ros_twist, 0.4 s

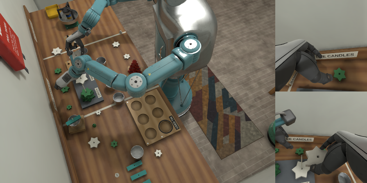R 643 15 188, 14 43 -89, 95 -31 0, 34, tips 15 12 124, 15 78 125, 7 45 63. L 737 150 124, 27 -36 -89, -80 -60 0, 38, tips 15 -10 124, 15 -83 125, 6 -44 74. Base. Camera 471 776 1017, -11 -48 -87, -97 23 0

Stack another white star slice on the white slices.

right_twist: {linear: {x: 0.018, y: 0.057, z: -0.015}, angular: {x: 0.00, y: 0.00, z: 0.00}}
right_gripper: {position: 0.019}
right_thumb: {thumb_x: 0.000, thumb_y: 0.000, thumb_z: 0.000}
right_index: {index_x: 0.000, index_y: 0.000, index_z: 0.000}
right_middle: {middle_x: 0.000, middle_y: 0.000, middle_z: 0.000}
left_twist: {linear: {x: 0.000, y: 0.000, z: 0.000}, angular: {x: 0.00, y: 0.00, z: 0.00}}
left_gripper: {position: 0.038}
left_thumb: {thumb_x: 0.000, thumb_y: 0.000, thumb_z: 0.000}
left_index: {index_x: 0.000, index_y: 0.000, index_z: 0.000}
left_middle: {middle_x: 0.000, middle_y: 0.000, middle_z: 0.000}
cmd_vel: {linear: {x: 0.000, y: 0.000}, angular: {z: 0.000}}
